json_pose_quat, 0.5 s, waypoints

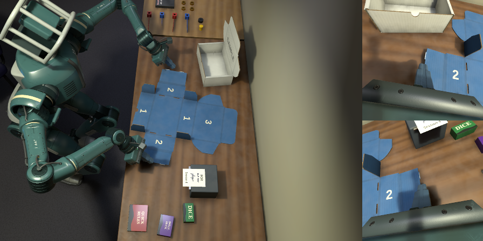R 518 -259 49, 64 0 -77, 1 -100 1, 0. L 512 270 49, 65 0 -76, 1 -100 0, 0. Base. Camera 679 -853 1374, -4 52 -85, 98 18 6
{"right": {"position": [0.518, -0.259, 0.049], "rotation": [0.001, 0.940, 0.008, 0.341], "gripper": 0.000}, "left": {"position": [0.512, 0.270, 0.049], "rotation": [0.001, -0.939, -0.005, -0.345], "gripper": 0.000}, "base": [0.000, 0.000, 0.000]}

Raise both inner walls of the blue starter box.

{"right": {"position": [0.520, -0.272, 0.031], "rotation": [0.001, 0.940, 0.007, 0.341]}, "left": {"position": [0.514, 0.283, 0.030]}}
